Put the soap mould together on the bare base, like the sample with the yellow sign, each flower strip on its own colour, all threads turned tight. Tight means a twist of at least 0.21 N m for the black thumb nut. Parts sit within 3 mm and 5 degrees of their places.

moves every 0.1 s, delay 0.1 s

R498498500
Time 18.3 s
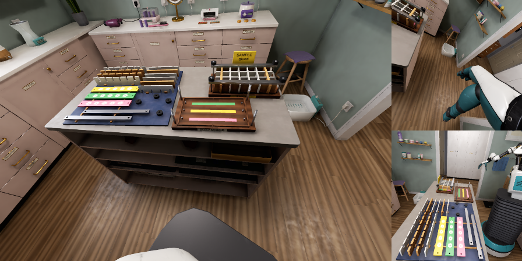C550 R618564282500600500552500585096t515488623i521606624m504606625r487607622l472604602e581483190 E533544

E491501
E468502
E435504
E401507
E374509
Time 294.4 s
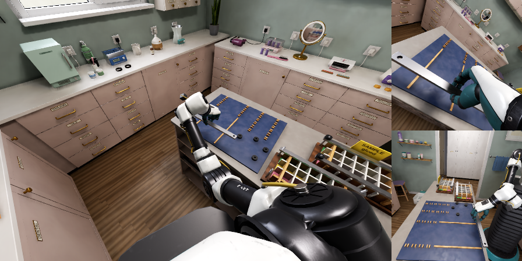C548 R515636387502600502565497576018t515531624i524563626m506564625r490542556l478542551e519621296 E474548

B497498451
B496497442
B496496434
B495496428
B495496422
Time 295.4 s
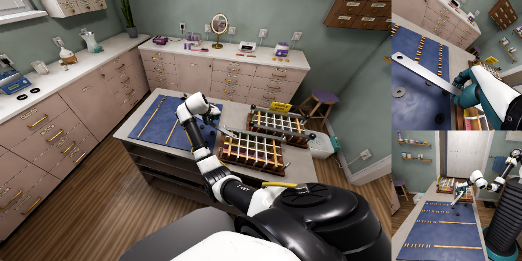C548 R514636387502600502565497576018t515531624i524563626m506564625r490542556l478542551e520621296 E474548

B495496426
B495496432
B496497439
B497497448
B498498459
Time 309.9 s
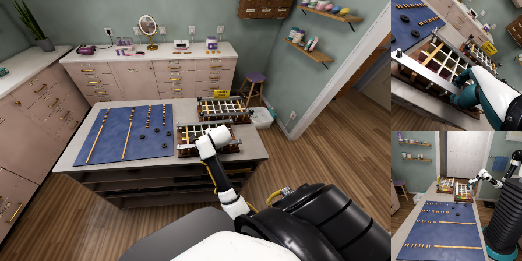C548 R515649359502600502491498600020t514529625i524564626m507564625r490543556l478542551e539635265 E474548

Rt500492500i500510500m500510500r500499502l500499501
R499497500i500508500m500507500r500500504l501497503
R499491500t500496500i500504500m499503500r500499504l501498506
R499483500r500498506l501499503
R499475500r500498505l500500502
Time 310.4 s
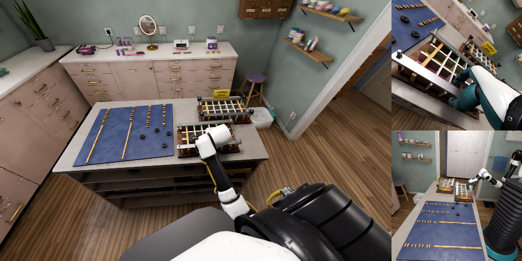C548 R515646359502600502491498600036t514521624i524572626m506572625r490542561l479540555e539635267 E474548

R500473499t501500500r500499504l500500502
R499474499
R499479499r500500502
R499486500l500500502
hold
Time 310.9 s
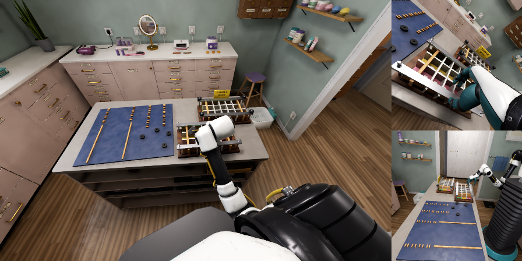C548 R515636359502600502491498600036t515521624i524572626m506572625r490540566l478540558e537634272 E474548

hold
Rl501500501
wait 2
R492498502500497500500t500495500i500504500m500505500
R485498506500494500500
R476499512500490500500t500496500i500504500
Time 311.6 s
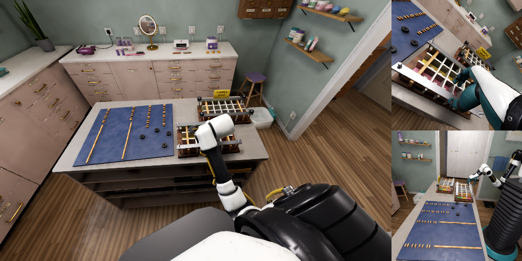C548 R513636360502600502488498599043t515518625i524575626m506576625r490540566l479539559e535633273 E474548

R469499516500487500500
R461499520500483501500
R455498523500480501500
R451499525500478501500
R450498526501478501500
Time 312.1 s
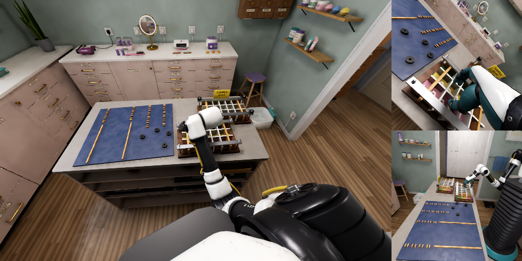C548 R495636369501600502461498592045t515517624i524577626m506577625r490540566l479539559e523629282 E474548

R449499527500478501500
R449498527500478501500
R449498526500478501500
R449498526501477501500
R452500524501479501500
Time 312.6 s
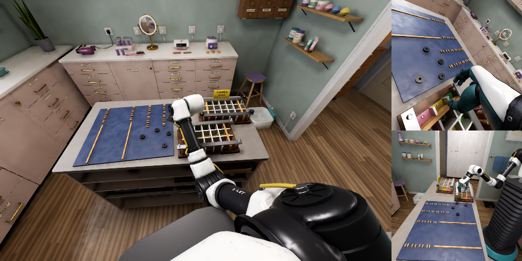C548 R471636382499600501430499571045t515517624i524577626m506577625r490540566l479540559e510619296 E474548

R456503522501481501500
R466513517501486501500
R477525512501490500500
R489536505500495500500
R496538501500497501500
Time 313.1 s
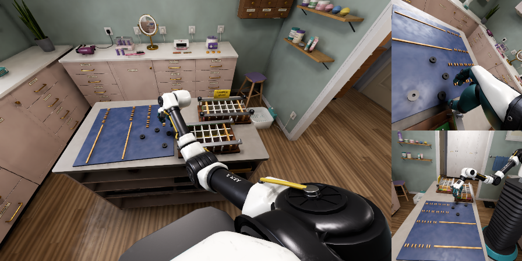C548 R456644390499600501416498554045t515517624i524577626m506577625r490540566l479540559e504609304 E474548

R500534499
R501526499
R500514499
hold
hold
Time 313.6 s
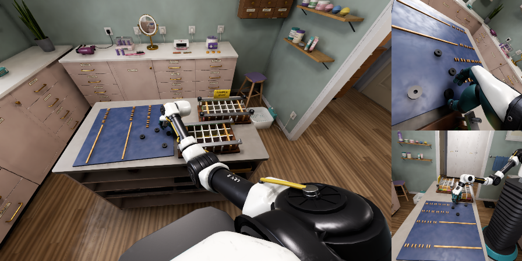C548 R456656390498600501415498553045t515517624i524577626m506577625r490540566l479540559e505610304 E474548

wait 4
R500497498
hold
hold
hold
R501506497501501499500
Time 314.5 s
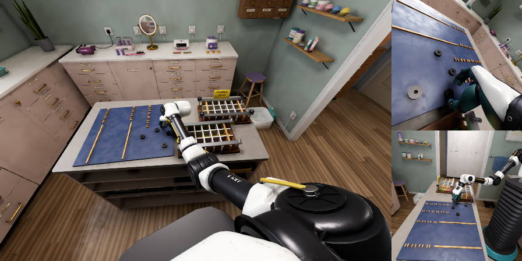C548 R456655390498600501416497553045t515517624i524577626m506577625r490540566l479540559e506611304 E474548

R502513497
R502517496
R501514498500499500500
R500508498
R500503499
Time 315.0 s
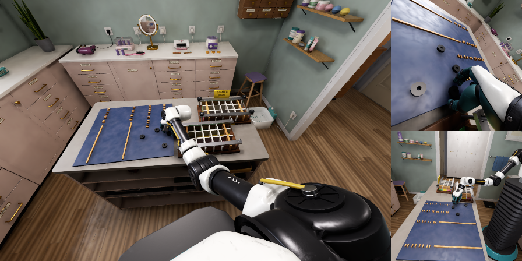C548 R457662389499600501415498553045t515517624i524577626m506577625r490540566l479540559e506612303 E474548

hold
Rt500506500i500494500m500495500
hold
Rt500506500i500494500m500495500
Rt500505500i500494500m500495500
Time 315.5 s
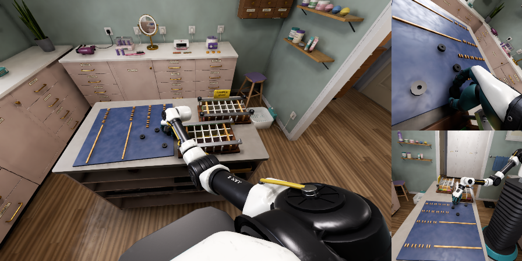C548 R457662389498600502415498553034t515522625i524571626m506572625r490540566l479540559e506612303 E474548

Rt500504500i500494500m500495500
Rt500504500i500494500m500495500
Rt500505500i500494500m500495500
Rt500500499i500498500m500495500
Rm500495500
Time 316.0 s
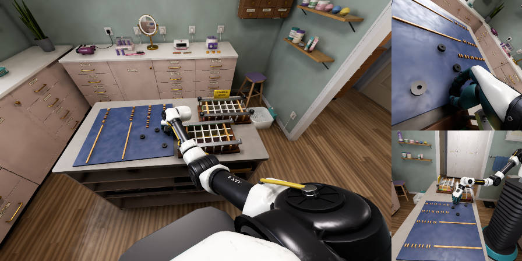C548 R457662389498600502415498553024t515526625i524565626m506565625r490540566l479540559e506612303 E474548

Rt500507498i499495498m500499499
Rt501514497i499493498m500498498r500500497l500500498
Rt501516497i499493498m500497498
Ri499493498r500500497l501500497
Ri499492498m500495498r500500497
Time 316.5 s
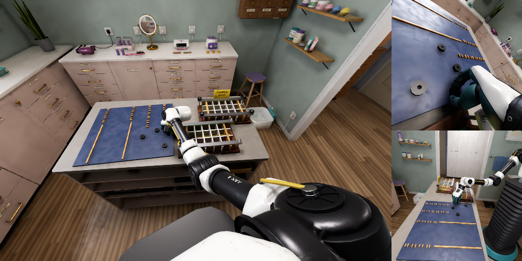C548 R457662389498600502415498553022t515528624i524564626m506565625r490540563l479540557e506612303 E474548

Rr500500497l501500498
Ri498491498m500494498r500500497l500500498
Rt502514497r500500497l500500498
Rl500500498
R499495499t502515496r500501497l500501498
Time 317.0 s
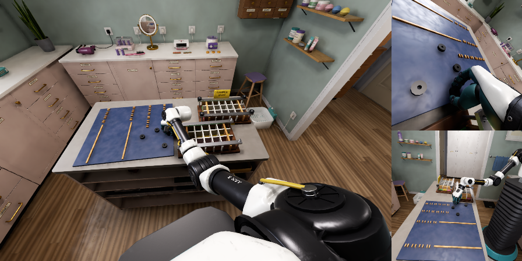C548 R457662389498600502415498553022t515527625i524564626m506565625r490540559l479540554e506612303 E474548

R499490499i499491497l500501498
R499483499t502516496
R500478499i498490497m500494498r499501499l500501499
R500471498t502516495l500501499
R500463499
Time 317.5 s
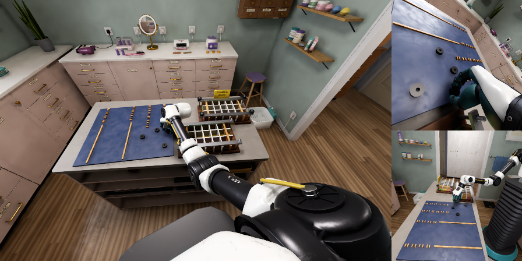C548 R457655389498600502415498553022t515528624i524564626m506565625r490542557l478541552e506612303 E474548

R499458499t502517495m500493497r500501499
R499457499
R499462498r500501499
R500469499t502517495i498489496
R500480499
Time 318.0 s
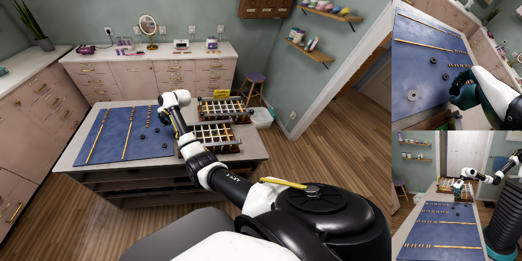C548 R457638389498600502415498553021t515528624i524564626m506565625r490543556l478542551e504609305 E474548

R500490499
hold
hold
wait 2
R509493500500499500500
R519489502500497500500
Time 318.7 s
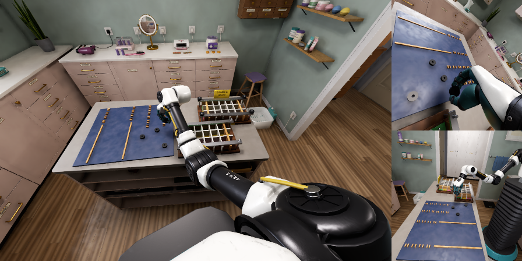C548 R458635389498600501415498553021t515528624i524564626m506564625r490543556l478542551e504608306 E474548

R531484505500495500500
R535484506500494500500
R530492505500495500500
R518503503500496500500
R506507500
